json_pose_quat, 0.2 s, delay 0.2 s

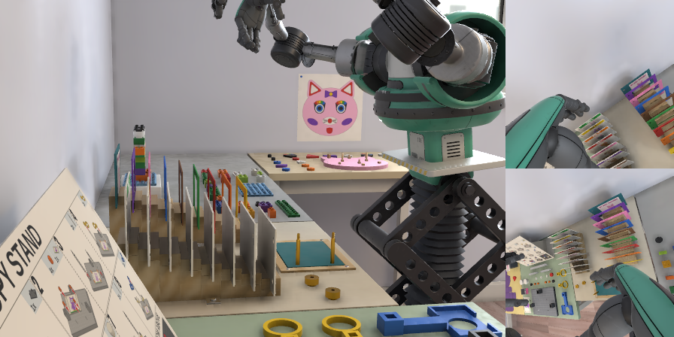R 415 2 486, -31 91 -28, 63 -2 -78, 96, tips 15 -12 123, 21 106 124, 4 106 125, -13 107 122, -28 104 102. L 480 195 485, 0 0 -100, -100 0 0, 96, tips 15 12 123, 21 -106 124, 4 -106 125, -13 -107 122, -28 -104 102. Base. Camera 664 1334 391, -17 -97 -17, -99 17 1
{"right": {"position": [0.415, 0.002, 0.486], "rotation": [0.595, -0.708, -0.369, -0.088], "gripper": 0.096, "thumb": [0.015, -0.012, 0.123], "index": [0.021, 0.106, 0.124], "middle": [0.004, 0.106, 0.125], "ring": [-0.013, 0.107, 0.122], "little": [-0.028, 0.104, 0.102]}, "left": {"position": [0.480, 0.195, 0.485], "rotation": [0.000, 0.707, -0.707, 0.001], "gripper": 0.096, "thumb": [0.015, 0.012, 0.123], "index": [0.021, -0.106, 0.124], "middle": [0.004, -0.106, 0.125], "ring": [-0.013, -0.107, 0.122], "little": [-0.028, -0.104, 0.102]}, "base": [0.000, 0.000, 0.000]}

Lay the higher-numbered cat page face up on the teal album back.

{"right": {"position": [0.399, 0.037, 0.502], "rotation": [0.787, -0.614, 0.001, 0.055]}}
